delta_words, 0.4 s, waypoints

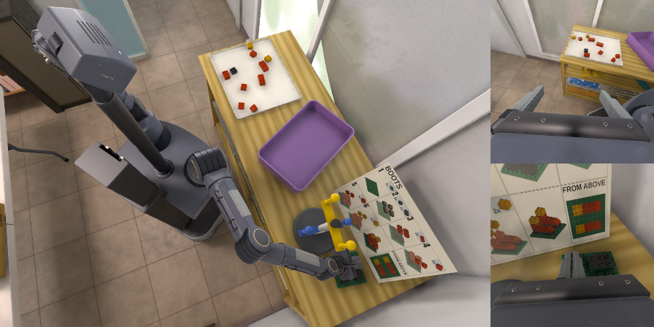R 488 1101 -4, 80 59 14, 18 -1 -98, 2. L -547 839 810, 67 62 41, 52 0 -86, 110. Base. Camera 1156, 2 94 35, 100 -2 0

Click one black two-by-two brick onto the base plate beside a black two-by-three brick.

R down 6 near 1 tipaway 0 close 2 L right 0 tipaway 0 B500500500
